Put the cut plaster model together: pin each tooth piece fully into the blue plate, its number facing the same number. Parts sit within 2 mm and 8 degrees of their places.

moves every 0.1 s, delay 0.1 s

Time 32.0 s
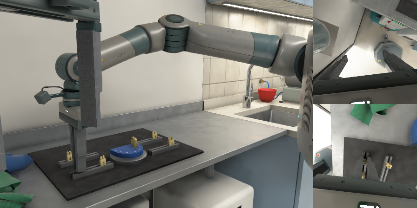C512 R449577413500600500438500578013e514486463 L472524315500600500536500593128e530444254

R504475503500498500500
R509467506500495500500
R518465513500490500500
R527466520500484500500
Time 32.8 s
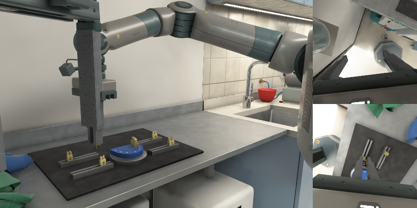C512 R462561423499600500417499556013e525472482 L472524315500600500536500593128e530444254

R550498538500471499500e528494548
R546500534500472499500
R536501527500478499500
R527503520500484499500
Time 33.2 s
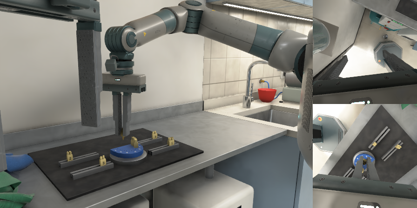C512 R478560435499600500403499525013e535470498 L472524315500600500536500593128e530444254

R516509511500491499500
R508515505
R503515502
hold
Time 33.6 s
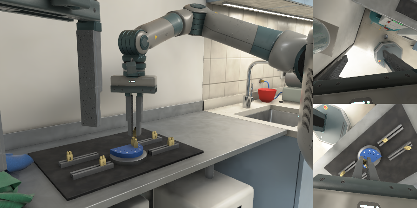C512 R483564439500600500401500515013e536472502 L472524315500600500536500593128e530444254

hold
hold
hold
R501499500500500500490
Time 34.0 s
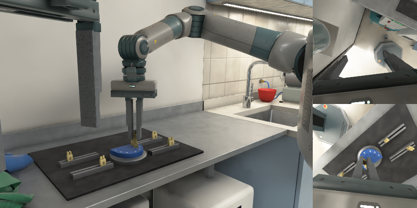C512 R484565439500600500401500515013e536473502 L472524315500600500536500593128e530444254

R501501501
R501504501
R502506501
R502506501
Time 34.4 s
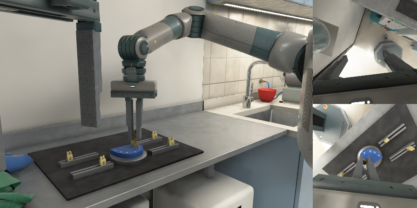C512 R483566439500600500401500515013e536474502 L472524315500600500536500593128e530444254

R502506501
R501506501
R501506501
R501506501
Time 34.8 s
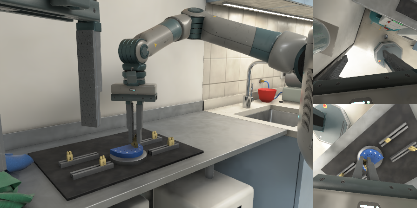C512 R484569439500600500401500515013e535475502 L472524315500600500536500593128e530444254

R501507501
R502507501
R502507500
R502506500
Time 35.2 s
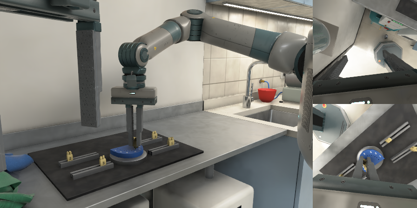C512 R483571439500600500401500515013e535477502 L472524315500600500536500593128e530444254

R501505501
R501503501
hold
hold
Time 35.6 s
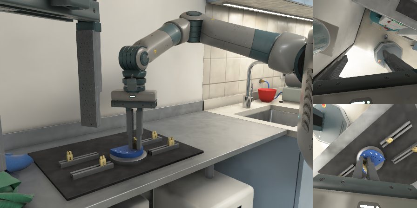C512 R483573439500600500401500515013e534478502 L472524315500600500536500593128e530444254

R502500500500500500510
hold
hold
R501499501
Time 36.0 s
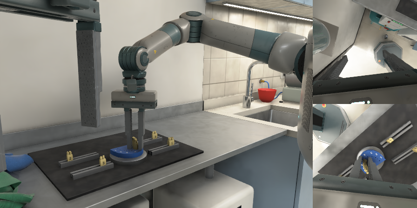C512 R484573439500600500401500515023e534478502 L472524315500600500536500593128e530444254

R501496501
R501487501e502491498
R502479502500501501500
R503474505500503501500
R506477512500506500500
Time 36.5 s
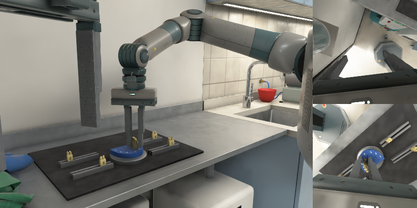C512 R484569440500600500401500515023e536474502 L472524315500600500536500593128e530444254

R509484524500512500500
R512493536500518500500
R516498548500524500500
R518500555500528500500e534498534
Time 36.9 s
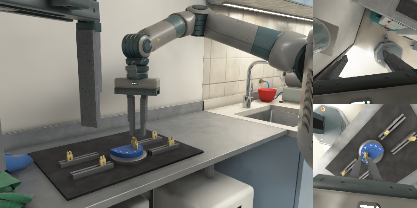C512 R486564448500600500405500530023e543471510 L472524315500600500536500593128e530444254

R520502558500530500500e537499534
R520505557500531500500e537500532
R519508554500529500500
R517511548500525500500
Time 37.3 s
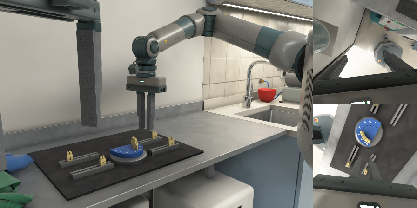C512 R493565467499600500421500561023e556471521 L472524315500600500536500593128e530444254

R513513537500519500500
R509511525500513500500
R505507513
hold
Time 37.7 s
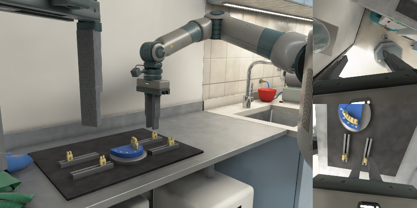C512 R497569480499600500437500577023e563474527 L472524316500600500536500593128e530444254

hold
hold
hold
R501511501
